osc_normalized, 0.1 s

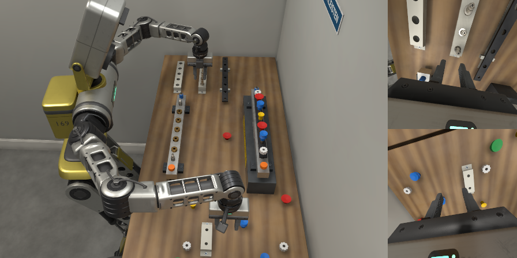R 469 -458 132, 0 1 -100, -99 11 0, 46. L 440 335 96, -1 0 -100, 99 -12 -1, 32. Base. Camera 354 -1013 1113, 3 70 -71, 100 -5 -2

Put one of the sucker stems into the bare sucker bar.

[0.000, 0.000, 0.000, 0.000, 0.000, 0.000, 0.16, 0.026, 0.046, -0.041, 0.000, 0.000, 0.000, 0.41, 0.000, 0.000, 0.000]
